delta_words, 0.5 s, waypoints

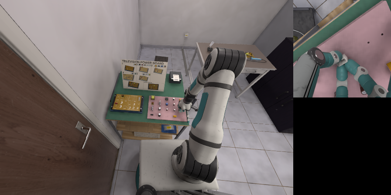R 313 868 474, 0 100 0, -100 1 8, 10, tips 0 -13 147, 113 -37 129, 7 10 147, -8 10 147, -112 -36 130. Base. Camera 897, 0 82 58, 100 0 0

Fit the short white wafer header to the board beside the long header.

R right 1 down 1 open 3t500530477i493502506m482476479r518477480l506502505 B500500500
